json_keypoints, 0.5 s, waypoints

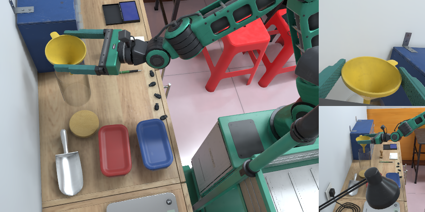R 511 715 265, 28 94 -20, 96 -29 0, 110. Camera -48 634 997, 42 -19 -89, -20 -97 12
{"arm": {"points": [476.9, 602.3, 289.0, 448.7, 733.7, 265.6, 572.8, 696.2, 265.2]}}

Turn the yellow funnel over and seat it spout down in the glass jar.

{"arm": {"points": [476.9, 601.9, 264.4, 450.1, 733.0, 241.5, 571.7, 696.3, 241.6]}}
